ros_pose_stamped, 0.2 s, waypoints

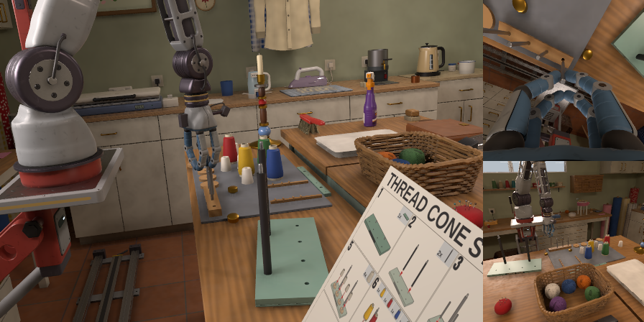R 517 157 150, 1 0 -100, 47 -88 0, 3, tips 18 -10 147, 18 9 147, -18 6 146, -18 -5 146. Base. Camera 487 -947 458, 11 96 -27, 99 -14 -8
pose: {position: {x: 0.5168, y: 0.1569, z: 0.1505}, orientation: {x: -0.970, y: -0.242, z: -0.003, w: 0.001}}
gripper: {position: 0.0033}
thumb: {thumb_x: 0.0183, thumb_y: -0.0101, thumb_z: 0.1466}
index: {index_x: 0.0184, index_y: 0.0092, index_z: 0.1468}
middle: {middle_x: -0.0184, middle_y: 0.0064, middle_z: 0.1457}
ring: {ring_x: -0.0184, ring_y: -0.0053, ring_z: 0.1459}
base: {forward: 0.0000, left: 0.0000, turn_left: 0.000}

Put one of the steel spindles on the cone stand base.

pose: {position: {x: 0.5197, y: 0.1482, z: 0.2085}, orientation: {x: -0.970, y: -0.242, z: -0.002, w: 0.001}}
gripper: {position: 0.0000}
thumb: {thumb_x: 0.0183, thumb_y: -0.0030, thumb_z: 0.1438}
index: {index_x: 0.0184, index_y: -0.0012, index_z: 0.1421}
middle: {middle_x: -0.0184, middle_y: -0.0016, middle_z: 0.1419}
ring: {ring_x: -0.0184, ring_y: 0.0035, ring_z: 0.1421}
